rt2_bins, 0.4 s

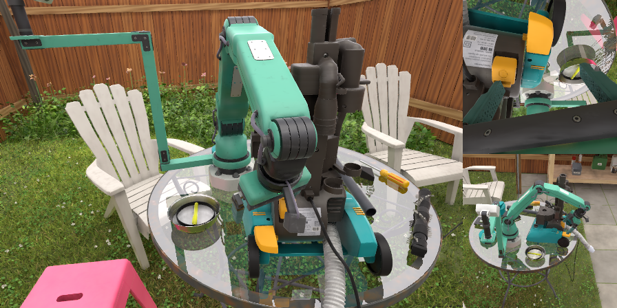R 418 -29 182, -51 4 -86, 15 -98 -13, 110. Camera 826 -182 502, -88 19 -43, 23 97 -4

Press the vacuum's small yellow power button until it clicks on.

0 127 129 119 128 128 128 1
